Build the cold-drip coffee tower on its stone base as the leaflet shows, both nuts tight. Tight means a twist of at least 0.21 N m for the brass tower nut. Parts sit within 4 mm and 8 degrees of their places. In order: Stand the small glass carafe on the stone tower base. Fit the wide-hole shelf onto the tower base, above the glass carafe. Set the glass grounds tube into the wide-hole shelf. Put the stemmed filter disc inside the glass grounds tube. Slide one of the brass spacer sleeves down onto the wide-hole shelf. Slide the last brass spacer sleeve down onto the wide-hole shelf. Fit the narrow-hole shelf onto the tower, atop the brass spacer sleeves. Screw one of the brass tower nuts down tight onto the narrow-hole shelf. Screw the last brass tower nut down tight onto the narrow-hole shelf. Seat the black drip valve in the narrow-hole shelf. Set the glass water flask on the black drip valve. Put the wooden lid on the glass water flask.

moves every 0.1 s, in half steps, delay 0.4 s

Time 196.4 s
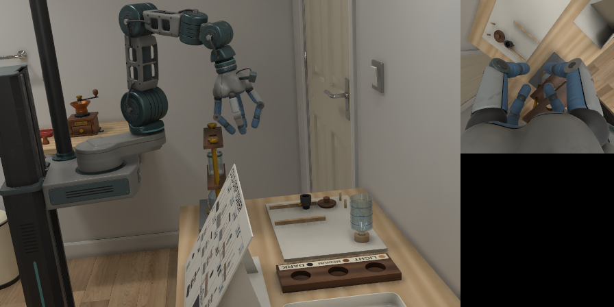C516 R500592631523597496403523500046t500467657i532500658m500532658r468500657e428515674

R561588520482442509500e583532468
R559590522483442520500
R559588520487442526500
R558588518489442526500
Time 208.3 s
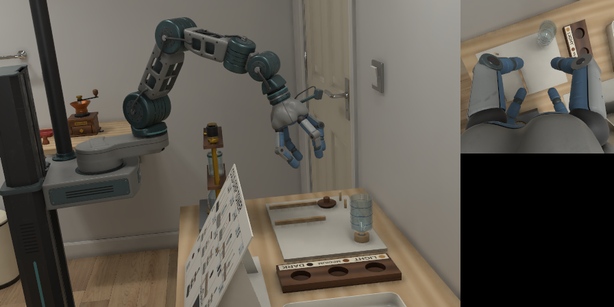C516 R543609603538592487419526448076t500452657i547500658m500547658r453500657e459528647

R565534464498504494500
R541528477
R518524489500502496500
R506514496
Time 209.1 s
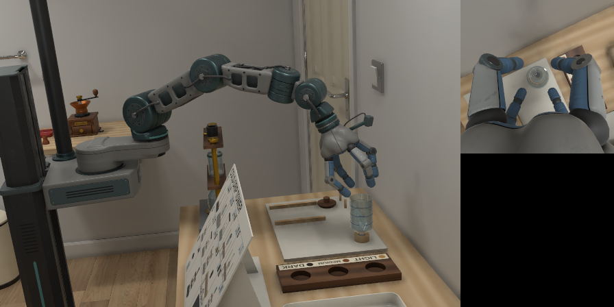C516 R571624587543589484416532456076t500452657i547500658m500547658r453500657e480553630

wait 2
R498516500498500500500
R498532500
R498542500
R500540500
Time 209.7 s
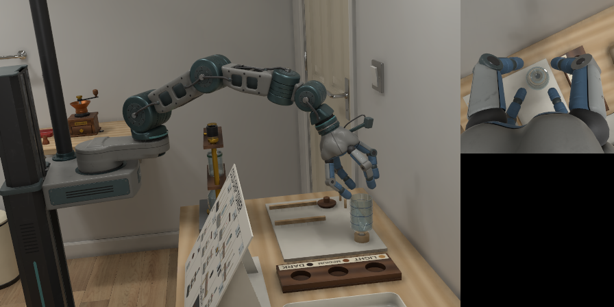C516 R571625587544589484416533456076t500452657i547500658m500547658r453500657e480553630

R500540500
R500536502
R500530500
R500520500
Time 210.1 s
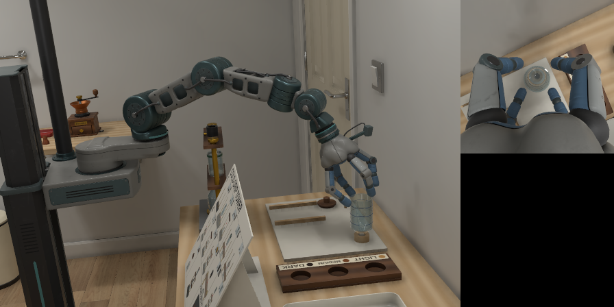C516 R571631587543588483416533456076t500452657i547500658m500547658r453500657e481554630

hold
hold
hold
R500500500
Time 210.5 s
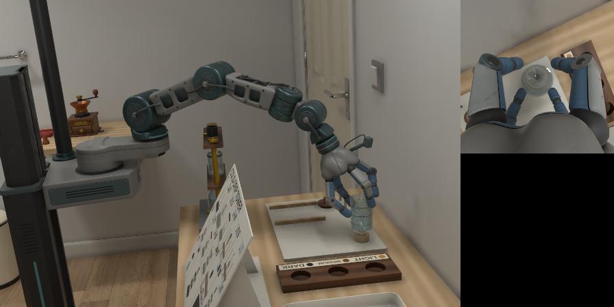C516 R571638587544588483416533456076t500452657i547500658m500547658r453500657e482557630

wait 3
Rt500505500i495500500m500494500r505500500
hold
Ri495500500r505500500
Rt500505500i495500500m500494500r505500500
Ri495500500m500494500r505500500
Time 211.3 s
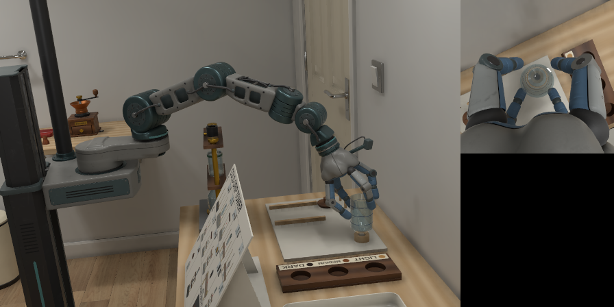C516 R571639587544588483416533456076t500453657i547500658m500547658r453500657e482558629

Rt500504500i495500500m500494500r505500500
Rt500505500i495500500m500498500r505500500
Rt500501500i499500500m500497499r501500500
Rt500504499i492500498m500490497r508500498
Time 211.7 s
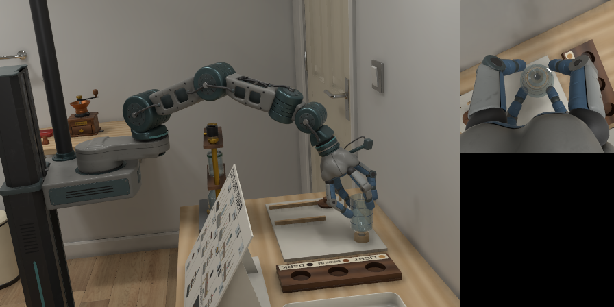C516 R571639587544588483416533456062t500459657i541500658m500540658r459500657e482558629

Rt500509497i485500495m500482494r515500495
Rt500512496i480500493m500479492r520500493
Rt500512496
R500492500i482500494
R502480500
R500468500
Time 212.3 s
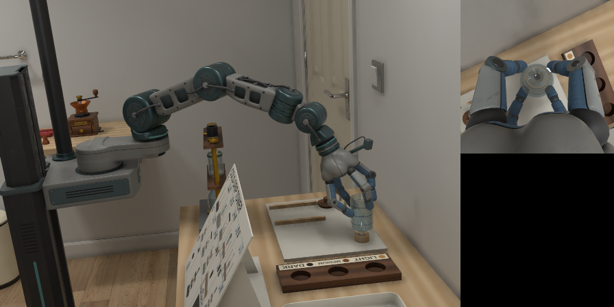C516 R571639587544588483416533456057t500461657i538500658m500537658r462500658e482558629

R498464502
R486460508
R467458519
R449446529
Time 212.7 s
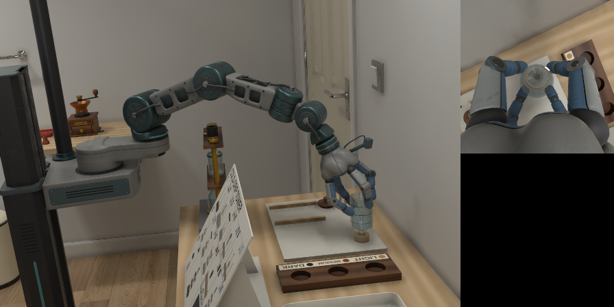C516 R571637587543589483416532456055t500462657i537500657m500537657r462500657e482557630

R435436538
R427430540
R425430542
R425428542
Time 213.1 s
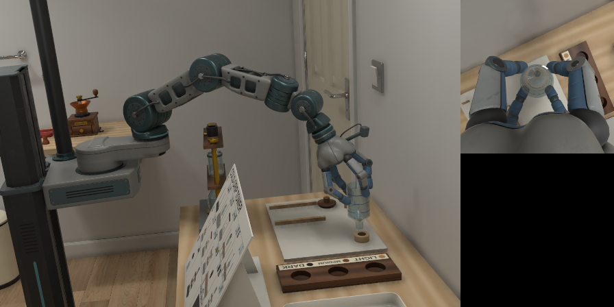C516 R568629589544588483416533456055t500462657i537500657m500537657r462500657e479550632

R425426542
R425424542
R427424540
R429424538
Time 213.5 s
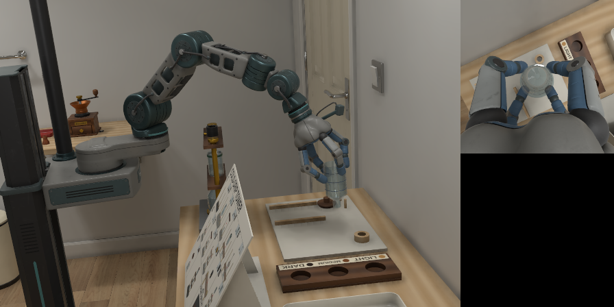C516 R554616597544588483417533456055t500462657i537500657m500537657r462500657e466534642

R429424538
R427424540
R427426542
R425428542
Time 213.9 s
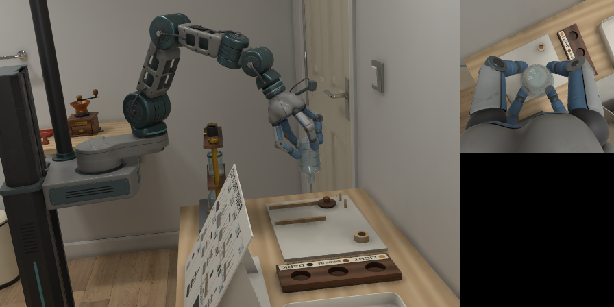C516 R538600605544588483417533456055t500462657i537500657m500537657r462500657e451522654

R423432544502498504500
R421436544
R419442546
R415448550e442504566
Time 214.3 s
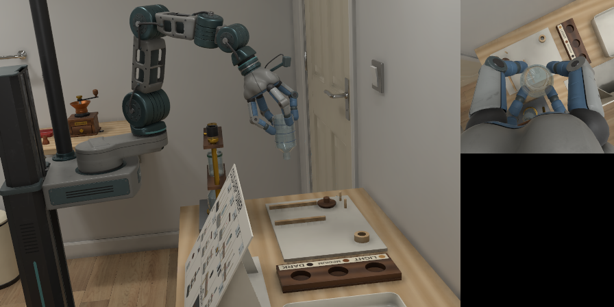C516 R523584614544588483417533456055t500462657i537500657m500537657r462500657e436516665

R411454551
R408462555
R408470553502500504500
R412480552
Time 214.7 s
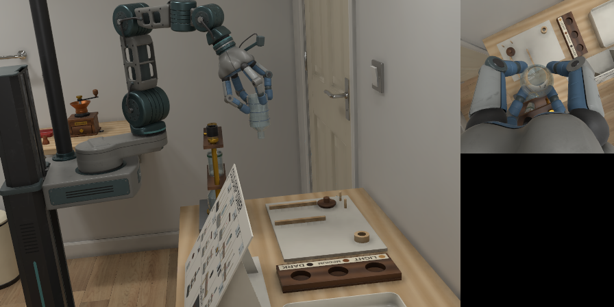C516 R507571623544588483417533455055t500462657i537500657m500537657r462500657e421515677

R421488546
R441498534m499481493
R465508521
R484510508
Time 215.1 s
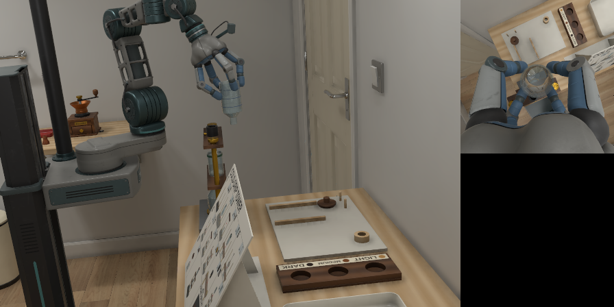C516 R488563635544588483417533455055t500462657i537500657m500537657r462500657e411518693

Rm499481493
Rm499481493
R500500500m499481493
Rm499481493
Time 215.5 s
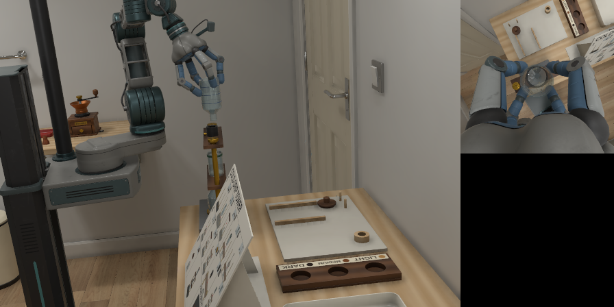C516 R476563642543589483417532455055t500462657i537500657m500537657r462500657e414521705

Rm499481493
Rm499481493
Rm499481493
Rm498481493
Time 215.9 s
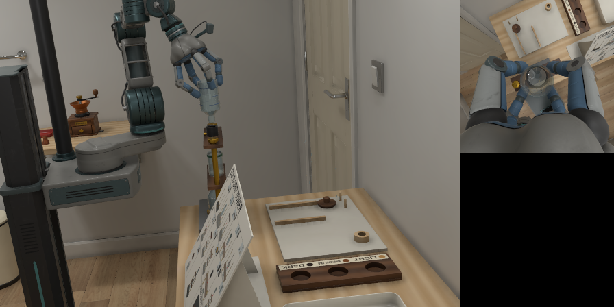C516 R475563643542589484416532455055t500462657i537500657m500537657r462500657e414521705

R500500500m498481493
R500508498m498481493
R500516498m498481493
R500522498m498481493
R500522500m498481493
R498520500m498481493
R500518500m498481493
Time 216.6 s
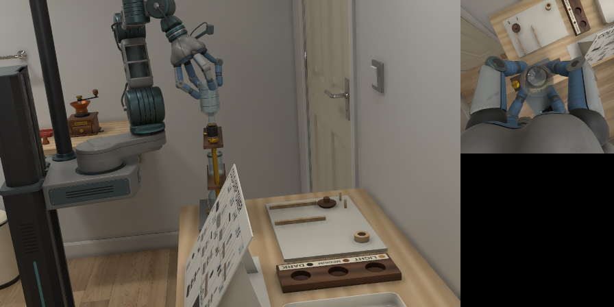C516 R475565642542589484416531455055t500462657i537500657m500537657r462500657e414521705

R500514500m498481493
R500510500m498481493
Rm498481493
R500502500m498481494
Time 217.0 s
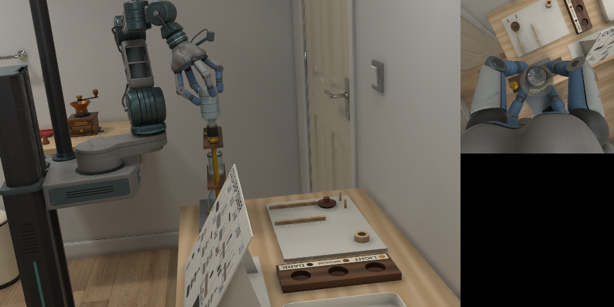C516 R475569642542589484416531455055t500462657i537500657m500537657r462500657e413523707

Rt500510497m498481494r519501493
Ri482501494m498481494r519501493
Ri482501494m498481493r519501493
Ri482501494m498481493r519501493
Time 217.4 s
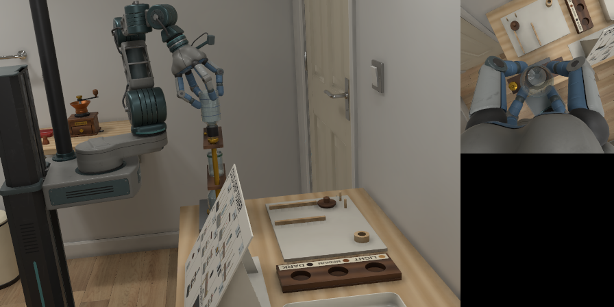C516 R475571642542589484416532455055t500462657i537500657m500537658r462500657e413525707

Ri482501494m498481493r519501493
Ri482501494m498481493r519501493
Ri482501494m498481493r519501493
Rt500505498i491500497m499490497r510500497
Rt500501500i499500500m500500501r500500501
Rt500498500i502500500m500502500r498500500
Rt500496500i504500500m500504500r496500500
Rt500491500i509500500m500510499r492500499
Rt500491500i509500500m500510499r491500500
Rt500495501i506500500m500507500r494500500
Rr498500500
R500494500
R500480500
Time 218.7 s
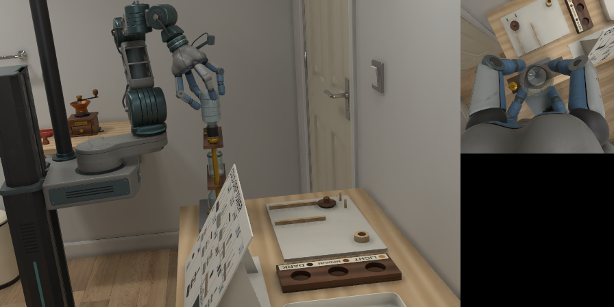C516 R475571642542589484416531455069t500455657i543500658m500543658r456500657e413525707

R500468500m500499500
R500460500
R500456500500498502500
R500452500
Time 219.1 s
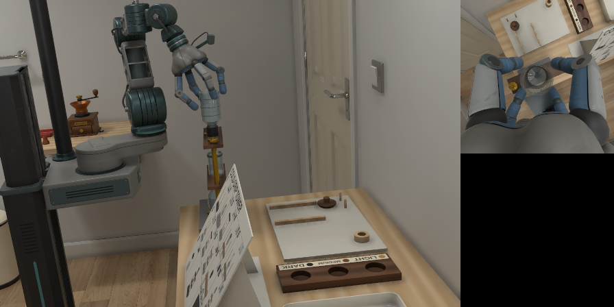C516 R475570642542589484416531455077t500452658i547500658m500548658r453500657e413525707

R500462500
R500480500
hold
hold
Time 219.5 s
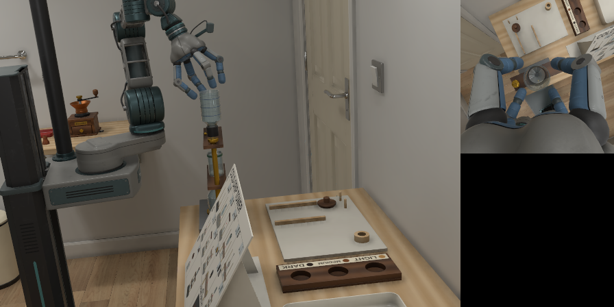C516 R475562642541590484416531455076t500452658i547500658m500548658r453500657e414520704

hold
hold
hold
hold
R518490497500500502500t500513500i488500500m500487500r512500500
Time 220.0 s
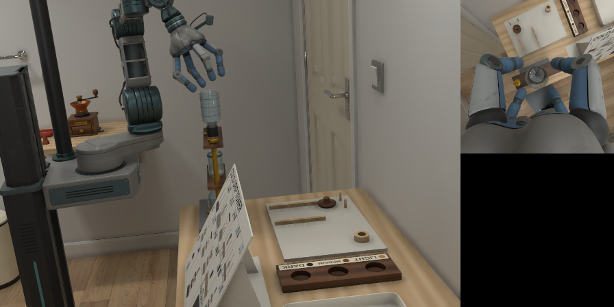C516 R475558642541590484416531455076t500452658i547500658m500548658r453500657e413518701

R540482495498500504500
R566486492498500506500t500513500i488500500m500487500r512500500
R582496492500498506500t500513500i488500500m500486500r512500500e485490448
R588512495500498504500t500506500i488500500m500488500r512500500e501484454
R590532499498498502500t500506499i495500500m500493499r507500500
R586550500494498500500t500504499i494500500m500496499r505500500
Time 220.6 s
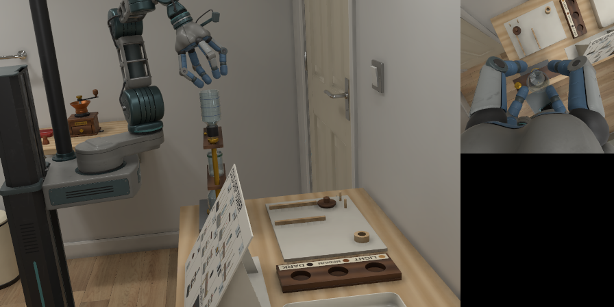C516 R481555642539590484416529455055t500463658i538500658m500538658r462500657e412517698

R584568500494498496500t500504499i497500499m500496498r503500499
R578580502494496494500t500507497i491500496m500490496r508500496
R572588504496496492500t500502500i496500499m500496499r504500499
R566592504496498492500t500505498i491500496m500492497r509500497
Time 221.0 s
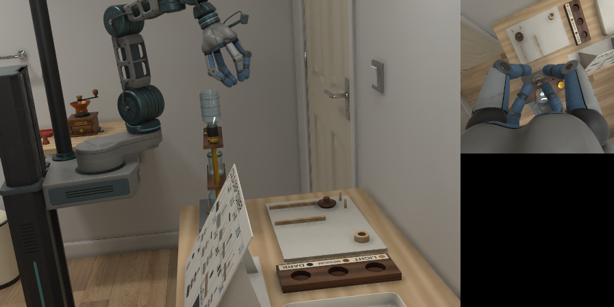C516 R499560641536592485415526453035t500472658i528500658m500526658r473500657e414515687

R562594506496498494500t500499501i500500501m500501501r499500501
R562596508t500497501i504500502m500505502r496500502
R560598508498498500500t500496502
R560598508498498504500m500505502
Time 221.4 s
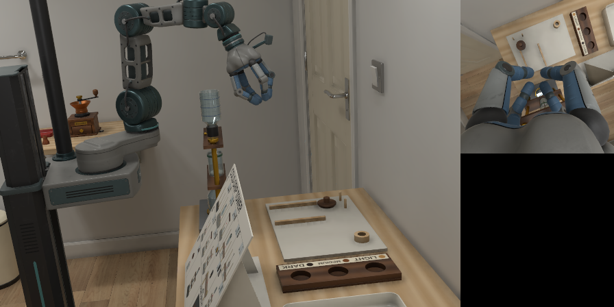C516 R515576641539590483417527451023t500478656i521500656m500520655r479500655e423515683

R558598506498498508500
R558600508500498514500
R560598508499498518500
R560598510499498522500
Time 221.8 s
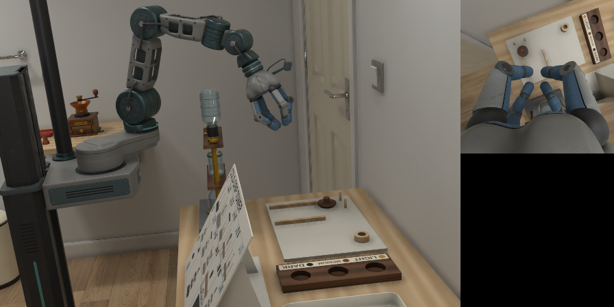C516 R528596643540590482418526449028t500476657i523500657m500523657r476500657e435517679

R562598512499500526500
R562596512499500528500
R564596512499500526500
R558590514499498520500
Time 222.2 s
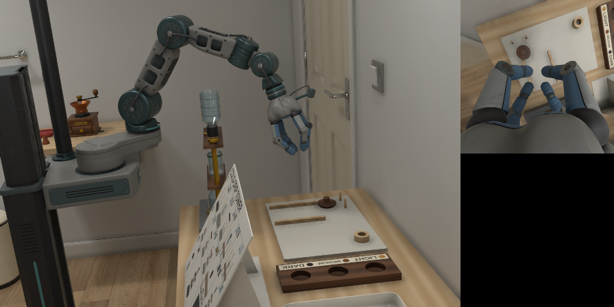C516 R540617645529594482416516448030t500475658i524500657m500524657r476500657e454526675

R552580513500498514500
R538562511
R522546505500500502500
R508526502
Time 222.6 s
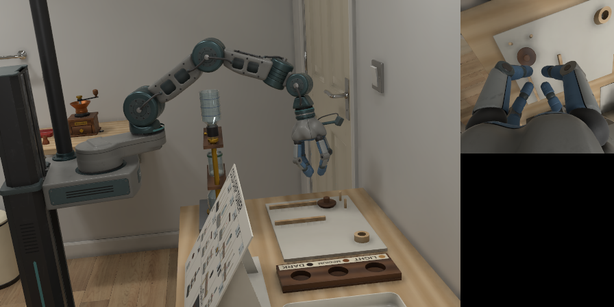C516 R552637648510598482414499448030t500475658i524500657m500524657r476500657e478545671

hold
hold
hold
hold
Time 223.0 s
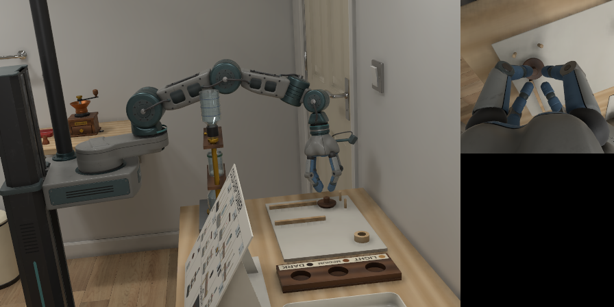C516 R558649649504598482415494448030t500475658i524500657m500524657r476500657e488562670

R500500500
hold
hold
R502510500502498498500
R502518500
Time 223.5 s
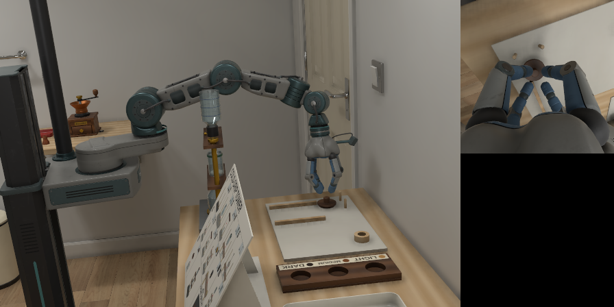C516 R559650649505598482415494448030t500475658i524500657m500524657r476500657e489562670

R500526500
R500528500
R500526500
R502520500
R500512500
hold
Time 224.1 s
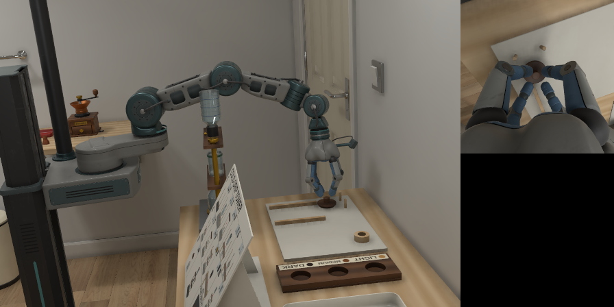C516 R559653649506598483415496447030t500475658i524500657m500524657r476500657e489564669

hold
hold
Rr498500501
hold
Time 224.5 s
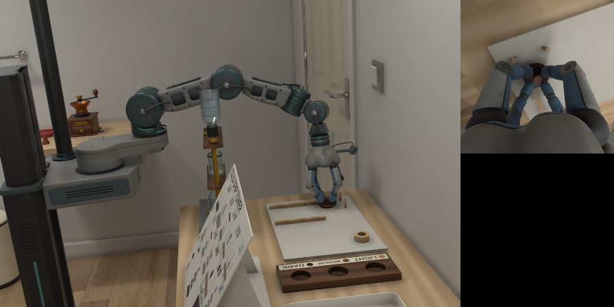C516 R559657650506598483415496447030t500475658i524500657m500524657r477500657e490566669

Rr497500502
hold
Rr496500502
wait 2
Rt500505500i495500500m500495500r503500501
hold
Rt500505500i495500500m500495500r504500501
Rt500505500i495500500m500495500r504500500
Rt500505500i500500499m500495500r505500500
Rt500505500i501500500m500499500r505500500
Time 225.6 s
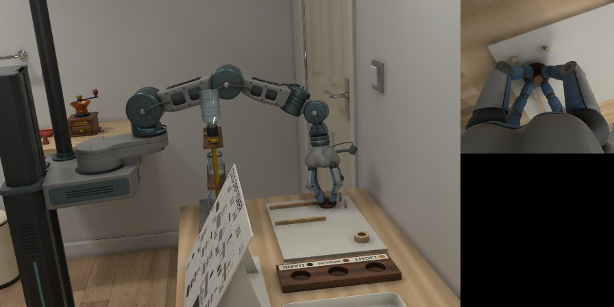C516 R559657649506598483415496447029t500476658i524500657m500524657r477500657e490566669

Rt500500499m500500499r505500500
Rt500502499i497500499m500496498r501500499
Rt500505497i491500496m500490496r504500497
Rt500508496i486500494m500486494r508500495
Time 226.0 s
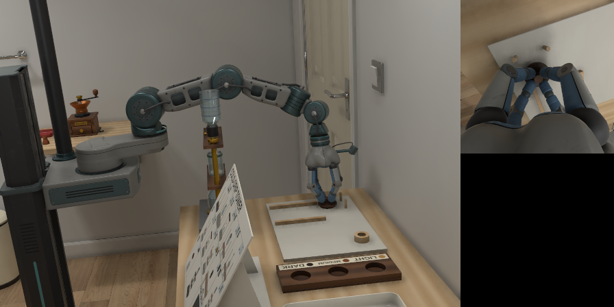C516 R559657649506598483415496447017t500483658i520500658m500519658r483500657e490566669

R500492500t500509496i486500494m500486494r510500495
R500476500
R490456500500498500500
R476436497500496500500m501487494
R460420497500492500500m501487493
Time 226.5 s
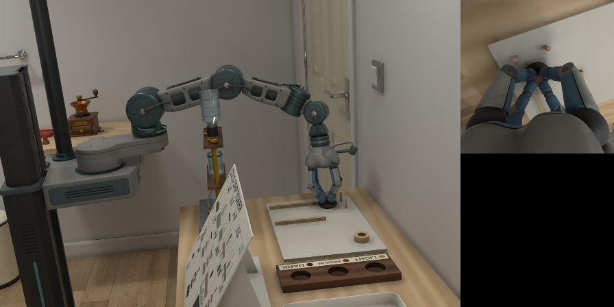C516 R559657649506598483415496447014t500484657i520500657m500517657r486500656e490566669

R446410496500488500500e442414516
R438406498500484500500
R436404498498482500500
R436406496498482500500m501487494r508500496
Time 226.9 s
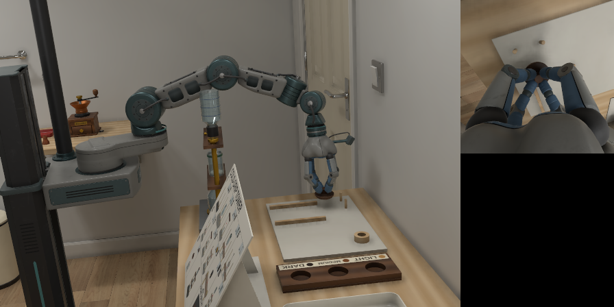C516 R556647649506598483416496445014t500484657i520500657m500517658r487500656e487559670

R436406496500482502500m501487494
R438404498500484502500m501487494
R442402498498484500500i486500493m502487493
R442402498498482500500m502487493
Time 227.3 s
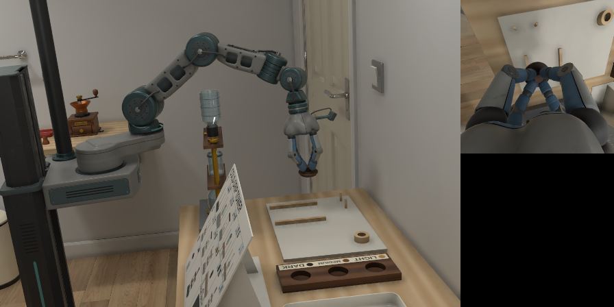C516 R543628649510598483423497436014t500484657i520500657m500517657r487500656e473540673

R444402498500482502500m502487493
R446400498500484502500m502487494
R446400498500484502500m502487494
R452410499500478502500m502487494
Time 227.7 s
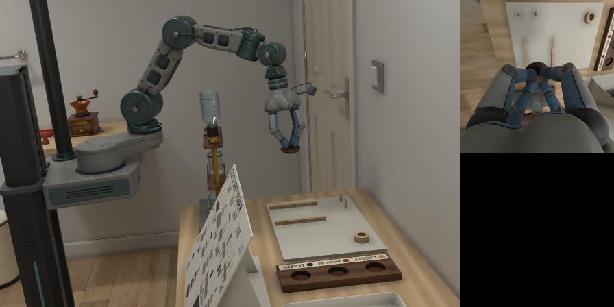C516 R531608648513598484432497427014t500484657i520500657m500517658r487500656e457527675

R462430497500468502500m502487494
R470446497500462502500m502487494
R472452497500460500500m502487494
R470452497500464500500m502487494
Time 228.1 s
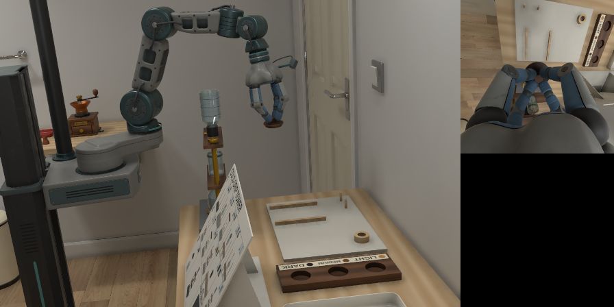C516 R519587648515598485442496419014t500484657i520500657m500517658r487500656e443519678

R468452497500468500500m502487494
R470454497500472500500m502487493
R468454497500472500500m503487493
R456448495500482500500m503487493
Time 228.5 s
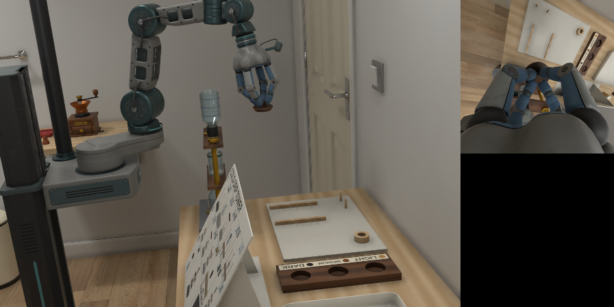C516 R512576648518598489465496406014t500484657i520500657m500517658r487500656e434516678

R438436492500498500500i485500493m503487494
R418436490500510500500m503487494
R404450485500514502500m503487494r507500497
R402472483500516502500i486500493m503487494
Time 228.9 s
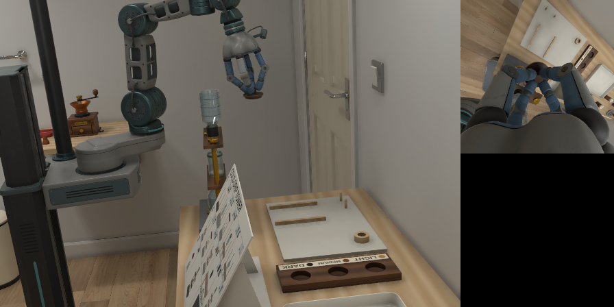C516 R506566648520598493485495401014t500484657i520500657m500517657r487500656e427515677

R410492483500516500500m503487494e441518520
R432506488500514500500m503486493r507500496e455518519
R460516489500510502500i485500492m503486493e476512515
R482516495m503487493e494504514
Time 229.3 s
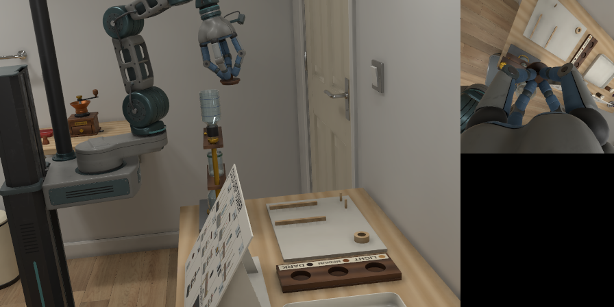C516 R488554645520597491480495402014t500484657i520500657m500517658r486500657e415515678

Rt501507497i486500493m503487494
Rm503487494
Rm503487494
Rt501508496m503487493
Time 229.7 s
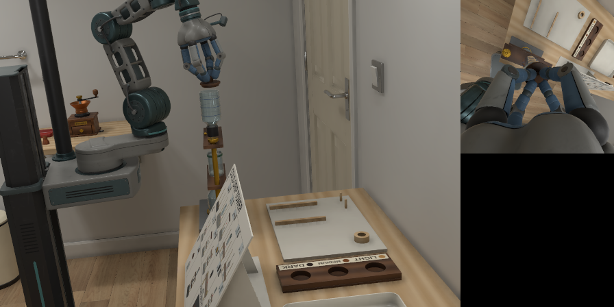C516 R476556643520597489472495404014t500484657i519500657m500517658r486500656e405519682

Rt501508496m503487493r507500497
Rt501508496m503487493
Rm503487494
Rm503487494
Rm503487494
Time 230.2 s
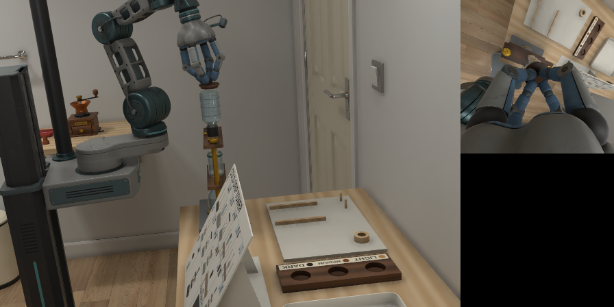C516 R476556643519598489471495404014t500484657i519500657m500517658r486500656e405519683

Rt501508496m503486493
Rt501508496m503486493
R498506500500494500500m503487493
R496512500498488502500m503487493
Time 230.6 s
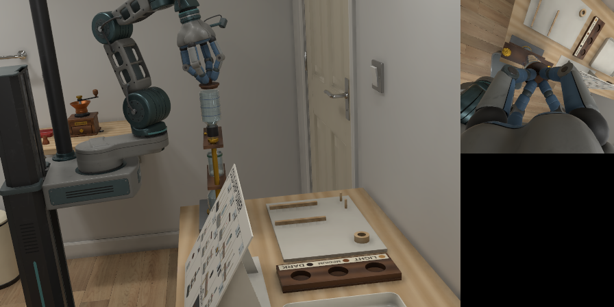C516 R476556643519598489471495404014t500484657i519500657m500517658r486500657e405519683

R496514500498488502500m503487493
R498514502t501507497m503487494r506500497
R500514500t501507497m503487494
R500510498t501507497m503487494
R500506500t501508496m503486493
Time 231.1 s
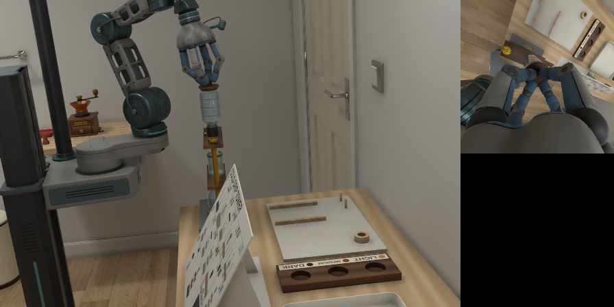C516 R475558642519598489476494403014t500484657i519500657m500517658r486500657e404519683

Rt501508496m503486493
Rt501508496m503487493
Rt501508496m504487493
Rt501507496m504487493
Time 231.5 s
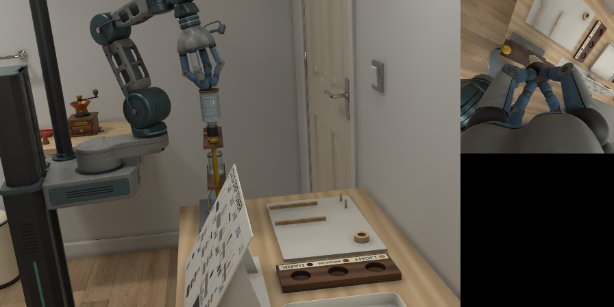C516 R475560643519598489478493403014t500484657i519500657m500517658r486500657e403520683

Rt501507496m504487493
Rt501507497m504487494
Rt501508497m504487494
Rt501508497m504487494
Rt500504498i493500497m502493497r503500499
R500498500t500500499i499500500m500500499r501500500
Rt500498500i502500500m500502500r498500500
R500496498t500496500i504500500m500504500r496500500
R500488498t500489500i510500500m500510500r487500500
R500478500t500477499i522500499m500522499r475500500
R498470500t500473500i526500500m500526500r471500501
